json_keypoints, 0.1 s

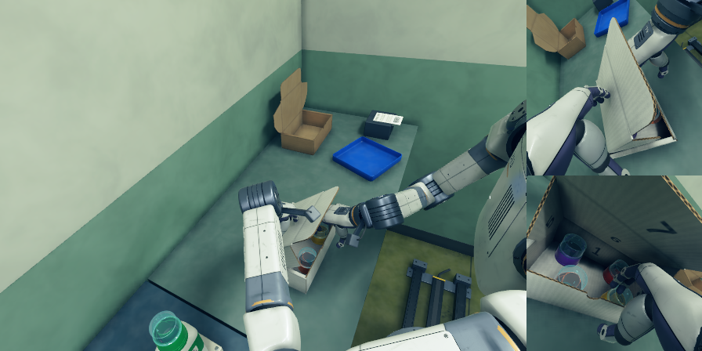R 443 -28 858, 14 -2 -99, 97 -22 14, 60, tips 15 10 124, 24 86 125, 6 83 125, -10 41 64, -22 40 57. L 520 87 945, -4 13 -99, -16 98 13, 96, tips 15 25 116, 22 -119 116, 4 -120 117, -12 -120 113, -28 -116 93. Base. Camera 283 508 1564, 43 -64 -64, -87 -49 -9
{"right": {"points": [426.4, -25.4, 976.6, 404.3, -19.4, 852.2, 481.2, -37.0, 863.2], "thumb": [14.8, 9.6, 124.2], "index": [23.7, 85.6, 125.4], "middle": [6.4, 82.9, 125.4], "ring": [-9.8, 40.5, 64.0], "little": [-21.6, 39.6, 56.9]}, "left": {"points": [524.5, 72.2, 1063.5, 510.5, 144.1, 952.2, 528.8, 30.6, 937.0], "thumb": [15.2, 25.1, 115.6], "index": [21.9, -119.4, 116.4], "middle": [3.9, -119.6, 117.3], "ring": [-12.3, -120.0, 113.1], "little": [-28.1, -116.0, 93.3]}, "base": [0.0, 0.0, 0.000]}

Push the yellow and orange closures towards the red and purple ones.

{"right": {"points": [421.5, -39.3, 974.6, 400.1, -34.5, 850.4, 475.9, -48.4, 861.1], "thumb": [14.9, 9.8, 124.2], "index": [23.8, 82.9, 125.2], "middle": [6.2, 82.8, 125.4], "ring": [-9.8, 40.5, 66.1], "little": [-21.4, 39.7, 58.2]}, "left": {"points": [524.6, 72.0, 1063.2, 510.5, 144.1, 952.0, 528.8, 30.6, 936.5], "thumb": [15.3, 24.9, 115.4], "index": [22.1, -118.6, 116.3], "middle": [3.9, -119.5, 117.4], "ring": [-13.1, -120.3, 112.8], "little": [-28.0, -116.2, 93.2]}, "base": [0.0, -0.1, 0.000]}
